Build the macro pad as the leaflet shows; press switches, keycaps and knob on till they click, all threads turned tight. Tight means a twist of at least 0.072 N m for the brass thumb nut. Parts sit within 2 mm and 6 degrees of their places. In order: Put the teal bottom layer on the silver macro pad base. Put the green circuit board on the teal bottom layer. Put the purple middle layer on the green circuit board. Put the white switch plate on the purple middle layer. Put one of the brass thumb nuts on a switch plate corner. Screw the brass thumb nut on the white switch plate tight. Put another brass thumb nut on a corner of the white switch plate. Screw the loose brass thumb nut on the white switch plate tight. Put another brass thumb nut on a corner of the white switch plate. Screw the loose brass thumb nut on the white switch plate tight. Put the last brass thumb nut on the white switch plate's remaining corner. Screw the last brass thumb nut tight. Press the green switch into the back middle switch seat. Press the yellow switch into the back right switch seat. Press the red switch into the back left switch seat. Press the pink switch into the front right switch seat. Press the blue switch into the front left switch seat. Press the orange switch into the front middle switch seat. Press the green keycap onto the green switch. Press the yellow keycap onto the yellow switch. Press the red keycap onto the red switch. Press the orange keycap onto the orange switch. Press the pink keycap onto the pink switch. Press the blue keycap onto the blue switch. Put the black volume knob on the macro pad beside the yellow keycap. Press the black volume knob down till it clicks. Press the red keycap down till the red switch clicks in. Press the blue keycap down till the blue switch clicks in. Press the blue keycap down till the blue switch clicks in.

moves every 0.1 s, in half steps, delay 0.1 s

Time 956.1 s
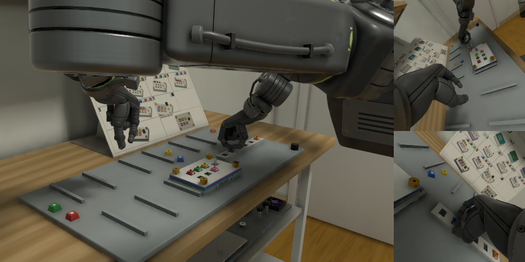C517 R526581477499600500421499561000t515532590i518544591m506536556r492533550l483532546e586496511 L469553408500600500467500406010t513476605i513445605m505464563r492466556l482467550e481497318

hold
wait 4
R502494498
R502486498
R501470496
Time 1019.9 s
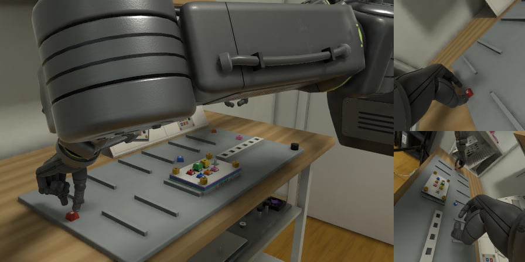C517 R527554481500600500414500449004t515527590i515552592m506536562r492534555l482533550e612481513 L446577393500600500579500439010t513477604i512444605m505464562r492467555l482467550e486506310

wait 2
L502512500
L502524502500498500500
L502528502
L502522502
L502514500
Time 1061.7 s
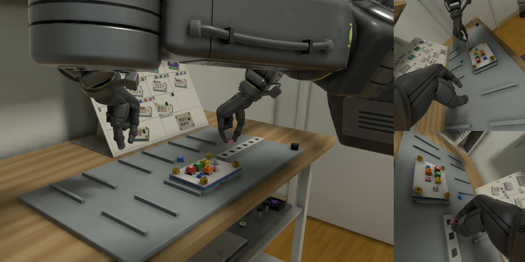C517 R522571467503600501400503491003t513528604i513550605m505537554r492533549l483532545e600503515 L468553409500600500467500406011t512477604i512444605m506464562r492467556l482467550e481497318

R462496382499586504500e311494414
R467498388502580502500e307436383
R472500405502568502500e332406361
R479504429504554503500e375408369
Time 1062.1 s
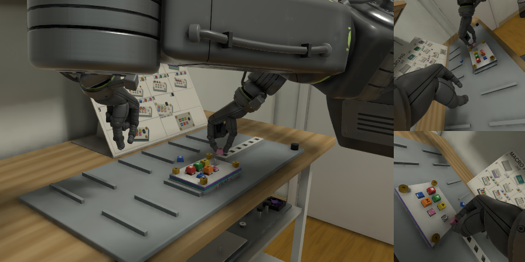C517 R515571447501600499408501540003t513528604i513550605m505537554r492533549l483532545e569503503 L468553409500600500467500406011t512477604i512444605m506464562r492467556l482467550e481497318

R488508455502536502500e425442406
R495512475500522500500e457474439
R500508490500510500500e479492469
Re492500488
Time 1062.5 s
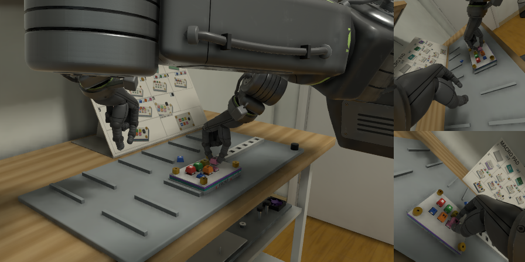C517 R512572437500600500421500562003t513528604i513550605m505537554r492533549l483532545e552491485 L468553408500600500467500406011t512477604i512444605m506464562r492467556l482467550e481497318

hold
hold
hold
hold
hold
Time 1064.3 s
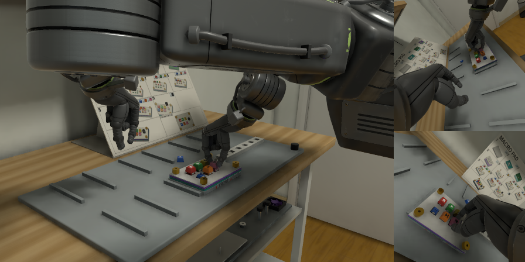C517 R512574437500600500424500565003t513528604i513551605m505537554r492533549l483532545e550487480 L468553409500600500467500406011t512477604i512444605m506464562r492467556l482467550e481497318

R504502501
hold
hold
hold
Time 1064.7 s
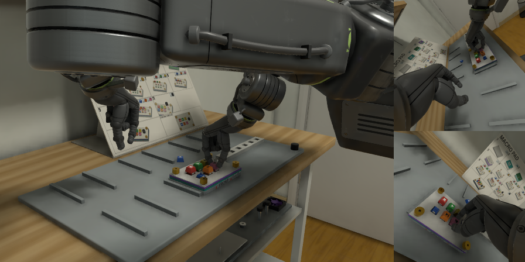C517 R512575437500600500424500565003t513528604i513551605m505537554r492533549l483532545e549485479 L468553409500600500467500406011t512477604i512444605m506464562r492467556l482467550e481497318

R502500500
R502504500e499514506
R502508500e498520508
R502512500
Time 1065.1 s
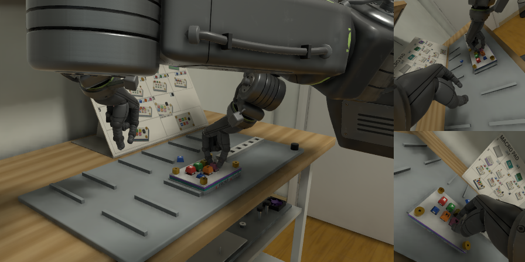C517 R512575437500600500424500565003t513528604i513550605m505537554r492533549l483532545e549485479 L468553409500600500467500406011t512477604i512444605m506464562r492467556l482467550e481497318

R502514500
R502516500
R502516500
hold
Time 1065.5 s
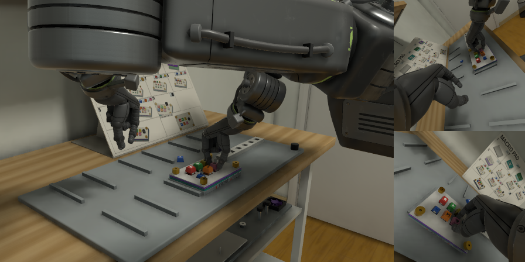C517 R512576437500600500424499565003t512528604i513551605m505537554r492533549l483532545e549487479 L468553409500600500467500406011t512477604i512444605m506464562r492467556l482467550e481497318

hold
R504510503t501509498i501492498
R504506503t500503499i500497499
R502500502t500499500i500501500
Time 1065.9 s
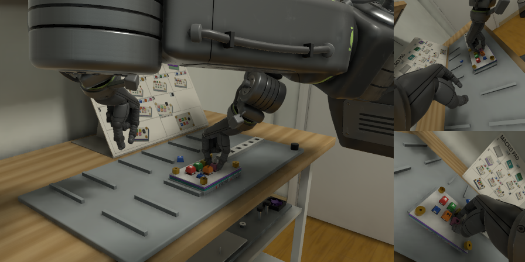C517 R512576437499600501424499565003t512528604i513551605m505537554r492533549l483532545e549488479 L468553409500600500467500406011t512477604i512444605m506464562r492467556l482467550e481497319

R502498500t500499500i500501500
R504496501t500498500i500503500
R504496501
R504488501i500503500e503484496
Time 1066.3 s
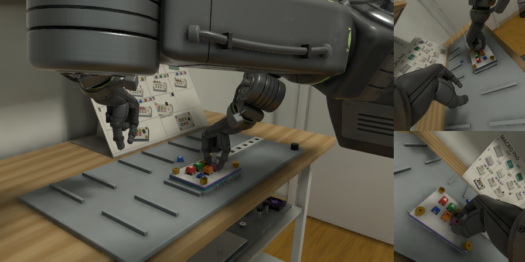C517 R512575437500600500424500565006t512525604i513552605m505537554r492533549l483532545e549487480 L468553409500600500467500406011t512477604i512444605m506464562r492467556l482467550e481497318

R501478504500498500500e507470495
R493470515500488500500i499502501e517462505
R480468529500476500500t501499500m500501503r500500502l500500501
R466478548500460500500i500501500m500500503l500500503
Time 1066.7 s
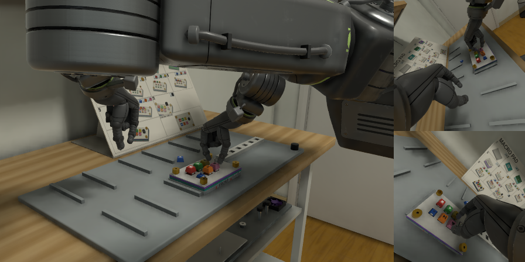C517 R511572438500600500422500562008t512525604i513555605m505537554r492533549l483532545e551483479 L468553409500600500467500406011t512477604i512444605m506464562r492467556l482467550e481497318

R452490566500446502500m500500506r500501504l500500502e560512579
R444500579500434502500t500499501e570528591
R438504588500428502500m500501503r500501503l500500501
R440506586500428502500t500499500m500500502r500500502
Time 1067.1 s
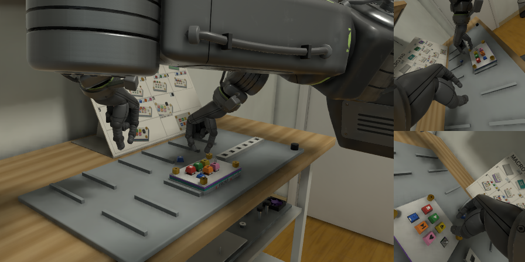C517 R503570449500600500406500535010t512524604i513555605m505537559r492534553l482532548e560482490 L468553409500600500467500406011t512477604i512444605m506464562r492467556l482467550e481497318

R446508577500434502500m500500502l500500501e539520540
R458516559500448502500l500500501e528532534
R469526543500464502500m500500502e513546525
R483532525500480502500
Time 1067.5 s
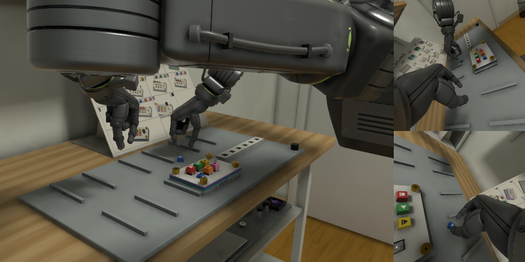C517 R494572461501600500400501499010t512523604i513555605m505537561r492534555l482532549e567485499 L468553409500600500467500406011t512477604i512444605m506464562r492467556l482467550e481497318

R493530513l500501501
R500520502r500500501
hold
hold
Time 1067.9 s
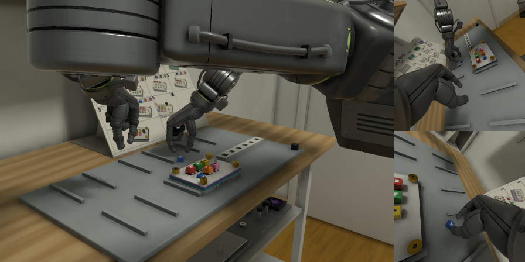C517 R492577464500600500400500492010t512523604i513555605m505537562r492534555l482533550e568491501 L468553409500600500467500406011t512477604i512444605m506464562r492467556l482467550e481497318

R504500501
hold
hold
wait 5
R502512500
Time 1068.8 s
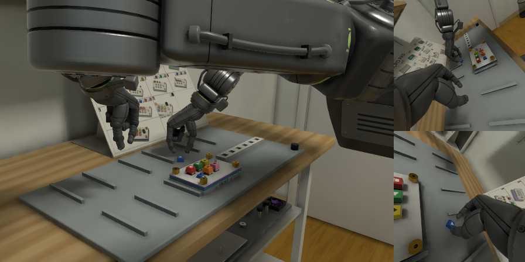C517 R492577464500600500400500493010t512523604i513555605m505537562r492534556l482533550e568492501 L468553409500600500467500406011t512477604i512444605m506464562r492467556l482467550e481497318

R502522500500498502500
R502528500
R502522500
hold
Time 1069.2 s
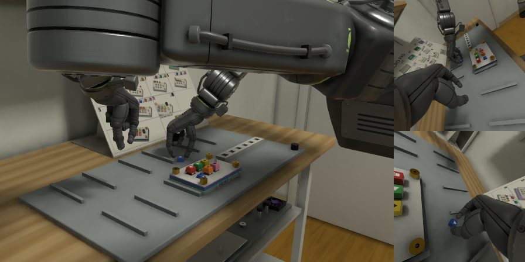C517 R492581464499600500400499492010t512523604i513555605m505537563r492534556l482533550e568495501 L468553409500600500467500406011t512477604i512444605m506464562r492467556l482467550e481497318

hold
hold
hold
R504500501t501504500i500496500
hold
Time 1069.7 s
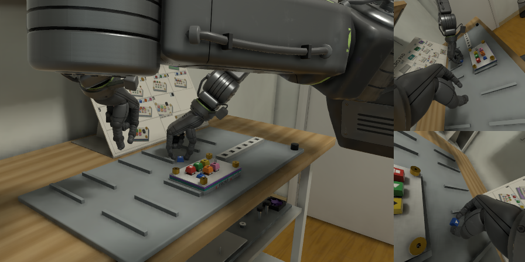C517 R492582464499600500400499492010t512523604i513555605m505537563r492534556l482533550e567496501 L468553409500600500467500406011t512477604i512444605m506464562r492467556l482467550e481497318

Rt500504500
Rt500503500i500496500
Rt500504500i500501500
Rt500503499i500497499r500500499
Rt501507498i501492498m500500498r500500498l500500498
Rt501510496i502488496m500500497
Rr500500497l501500498
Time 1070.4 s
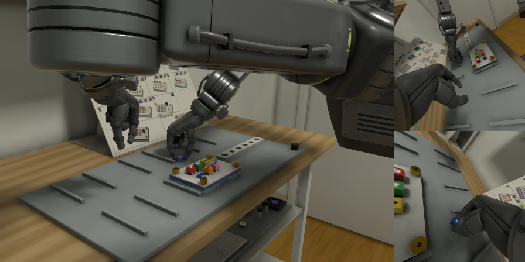C517 R492582464499600500400499492004t513528604i513552605m505537562r492534555l482533550e568497501 L468553409500600500467500406011t512477604i512444605m506464562r492467556l482467550e481497318

Rt501511497i502488496m500500497l501500498
Rr499500498
Ri501490497m500500497r499500498l500500498
Rr500500498l500500498
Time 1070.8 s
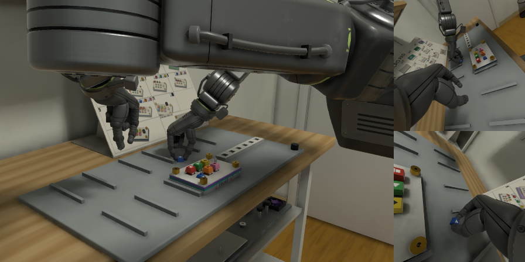C517 R492582464499600500400499492003t513528604i513550605m506537558r492534552l483533547e568497501 L468553409500600500467500406011t512477604i512444605m506464562r492467556l482467550e481497318

hold
Ri502489496m500500498r500500498l501499500
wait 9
R502494500
R502486500
R502468498
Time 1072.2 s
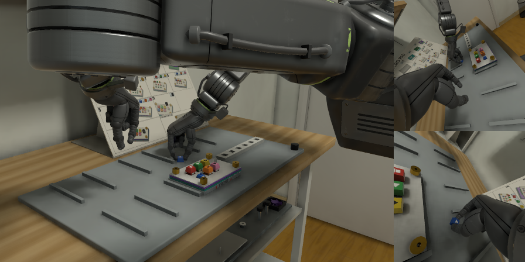C517 R492582464499600500400499492003t513528604i513550605m506537555r492534549l483532546e568496501 L468553409500600500467500406011t512477604i512444605m506464562r492467556l482467550e481497318

R503454496500496500500
R506444489500478500500e510464500
R511446478500458498500e514468503
R515462466500438500500e513490507
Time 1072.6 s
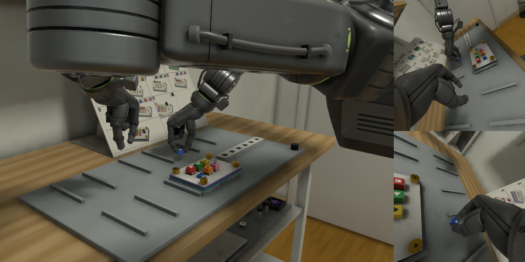C517 R492575463499600500401499488003t513528604i513550605m506537555r492534549l483532546e569491501 L468553409500600500467500406011t512477604i512444605m506464562r492467556l482467550e481497318

R516478460500426500500e512520513
R517492456500420502500e509548516
R515496456500418500500
R517500454500416500500
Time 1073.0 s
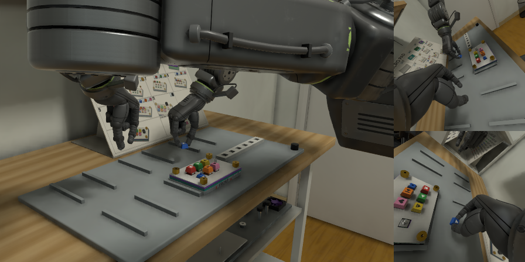C517 R494571457500600501413500451003t513528604i513550605m506537555r492534549l483532546e571492503 L468553409500600500467500406011t512477604i512444605m506464562r492467556l482467550e481497318

R517500454498416500500
R519500455498416500500
R519500455498416500500e471556480
R517500454500416500500e458542467
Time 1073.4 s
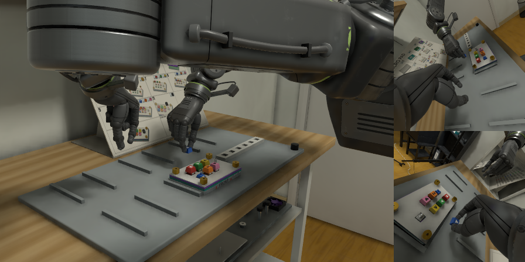C517 R497571449500600501446501416003t513528604i513550605m506537555r492534549l483532546e570505503 L468553409500600500467500406011t512477604i512444605m506464562r492467556l482467550e481497318

R517498456500416500500e454530463
R517498456500416500500e450524455
R517500456500418500500e443514448
R517498456500418500500e444506444
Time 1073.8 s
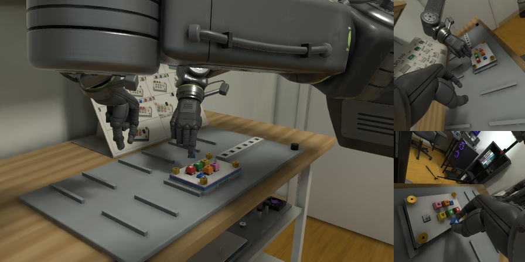C517 R499571442500600501494501400003t513528604i513550605m506537555r492534549l483532546e562511498 L468554409500600500467500406011t512477604i512444605m506464562r492467556l482467550e481497318

R517498454500418500500e443496438
R517498454500418500500e442478432
R517500456500418500500e440464423
R516500460500426500500e445462426
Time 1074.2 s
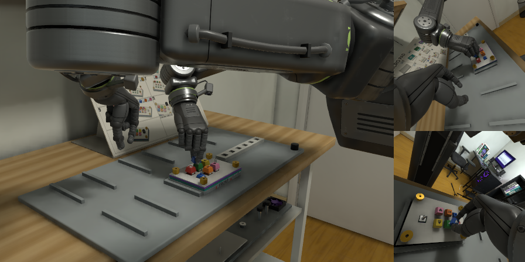C517 R502571434500600500542500409003t513528604i513550605m506537555r492534549l483532546e553510488 L468553409500600500467500406011t512477604i512444605m506464562r492467556l482467550e481497318

R513502466500436500500e455456426 Le500502500
R511508476500456500500e465468440
R507512487502472500500e478480457
R505510495e488496477
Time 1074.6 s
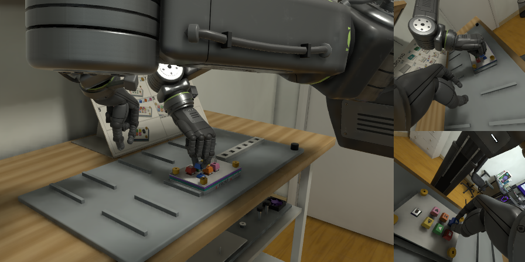C517 R503571428500600500573500432003t513528604i513550605m506537555r492534549l483532546e545503476 L468554409500600500467500406011t512477604i512444605m506464562r492467556l482467550e481497318

R504506499e494500489
hold
hold
hold
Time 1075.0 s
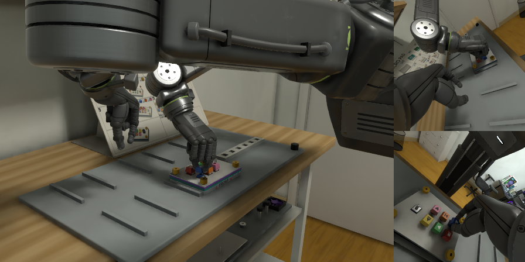C517 R504573427500600500577500436003t513528604i513550605m506537555r492534549l483532546e543502473 L468553409500600500467500406011t512477604i512444605m506464562r492467556l482467550e481497318

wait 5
R504500501500502500500
R504500501500506500500
R504502501e504516509
R502502500e505518507
